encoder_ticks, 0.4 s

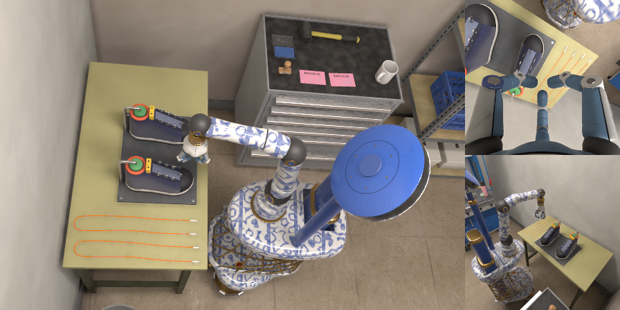R joints 45 0 36 91 0 88 -99, 419 -60 366, 0 0 -100, 0 100 0, 18, tips 0 -17 133, 15 8 132, -15 8 132. Torso joints 494. Base. Camera 519 704 1962, -14 -44 -89, -99 -3 17
2561,2053,2456,3088,2046,3051,919,18,0,-17,133,15,8,132,-15,8,132,494,0,0,2048

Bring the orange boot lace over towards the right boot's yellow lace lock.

2561,2053,2456,3089,2046,3051,919,19,0,-18,133,15,9,132,-15,9,132,494,23,1,2048
